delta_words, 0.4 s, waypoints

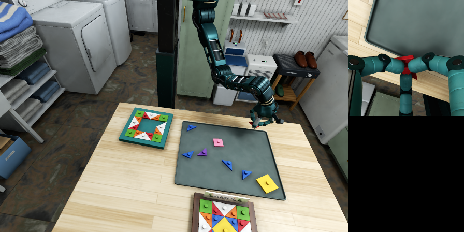R 442 655 570, 0 100 -1, -98 1 20, 8, tips 0 -12 136, 11 6 136, -11 7 136. Base. Camera 732, 3 73 69, 100 -4 0

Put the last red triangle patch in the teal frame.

R left 48 down 1 away 23 ccw 26 close 8t500513490i482490484m518490483 B500500500
